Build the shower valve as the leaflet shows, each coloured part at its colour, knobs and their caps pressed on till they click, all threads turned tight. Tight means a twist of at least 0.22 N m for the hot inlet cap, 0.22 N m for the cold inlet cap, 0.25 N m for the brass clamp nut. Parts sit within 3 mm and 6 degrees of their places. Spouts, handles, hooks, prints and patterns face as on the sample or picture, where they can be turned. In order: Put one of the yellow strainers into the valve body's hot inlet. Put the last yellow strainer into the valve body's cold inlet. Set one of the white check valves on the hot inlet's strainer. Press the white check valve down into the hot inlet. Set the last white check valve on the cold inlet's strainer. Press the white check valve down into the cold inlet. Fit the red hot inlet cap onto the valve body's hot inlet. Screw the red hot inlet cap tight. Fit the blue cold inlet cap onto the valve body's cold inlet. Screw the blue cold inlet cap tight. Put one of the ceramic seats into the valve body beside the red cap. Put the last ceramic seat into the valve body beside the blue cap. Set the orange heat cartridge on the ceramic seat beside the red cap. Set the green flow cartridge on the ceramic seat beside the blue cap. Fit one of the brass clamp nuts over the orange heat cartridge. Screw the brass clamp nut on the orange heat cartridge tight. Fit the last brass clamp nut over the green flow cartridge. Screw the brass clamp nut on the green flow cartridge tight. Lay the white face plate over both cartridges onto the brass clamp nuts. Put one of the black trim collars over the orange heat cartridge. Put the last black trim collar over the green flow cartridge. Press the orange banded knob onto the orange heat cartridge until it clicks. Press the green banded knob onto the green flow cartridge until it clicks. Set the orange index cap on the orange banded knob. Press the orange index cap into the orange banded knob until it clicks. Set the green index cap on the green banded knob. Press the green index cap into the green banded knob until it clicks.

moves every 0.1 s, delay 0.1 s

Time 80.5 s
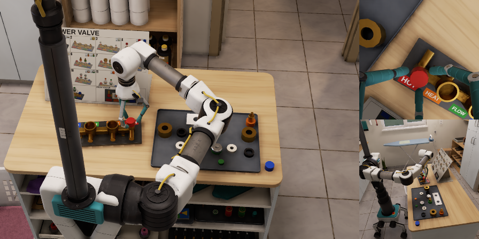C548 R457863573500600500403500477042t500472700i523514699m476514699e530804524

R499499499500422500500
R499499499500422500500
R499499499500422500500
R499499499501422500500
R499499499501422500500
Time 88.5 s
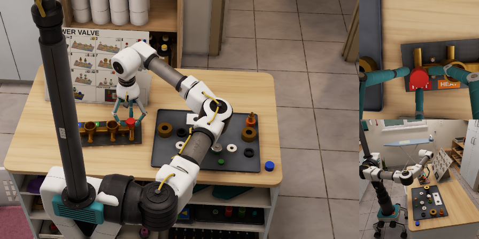C548 R457864573500600500413500549040t500473699i523513700m477513700e530804524

R499499499500443500500
R499499499501430500500
R499499499501425500500
R499499499500424500500
R498499499500424500500
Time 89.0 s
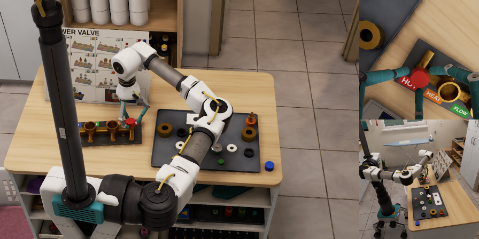C548 R457864573500600500402500479041t500473699i524514700m476513700e530804524

R498499499500424500500
R498499499500424500500
R499499499501424500500
R499499499501424500500
R499499500501425500500
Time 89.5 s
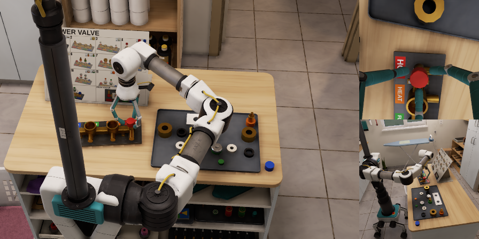C548 R457864573500600500473500404041t500473699i524514700m476513700e530803524

R499499499500425500500
R499499500500424500500
R499499499500424500500
R499499499501424500500
R499499499501424500500
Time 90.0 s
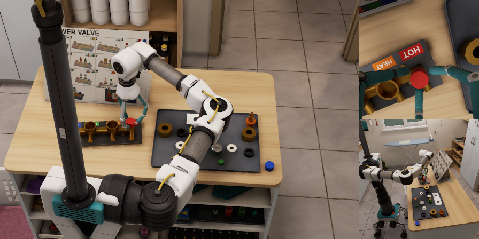C548 R457864573500600500572500431041t500473699i524514700m476513700e530802524

R499499499500424500500
R499499499500437500500
R498499499500461500500
hold
R499498499500495500500
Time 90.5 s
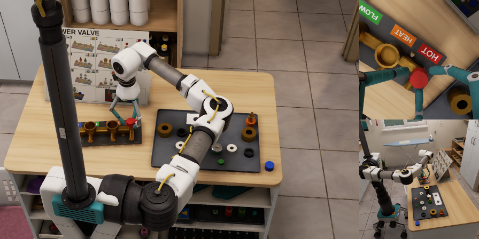C548 R457864573500600500598500519041t500473699i524514700m476513700e530802524

hold
hold
hold
Rt500502500i497498500m503499500
Rt500504500i495497500m505498500
Rt500504500i495497500m505497500
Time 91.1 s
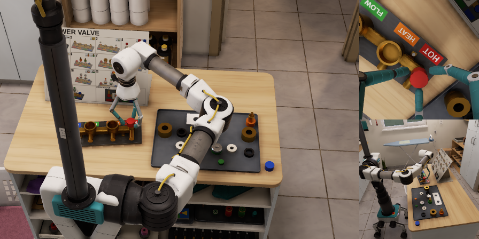C548 R457864573500600500597500523040t500474699i523513700m477513700e530802524

Rt500504500i495497500m504497500
Rt500504501i495497500m501499500
Rt500502500i496498499m504498499
Rt500509497i487493495m513492495
Rt500512495i483490493m518490493
R498500499500504500500m517490494
R498499499500524500500
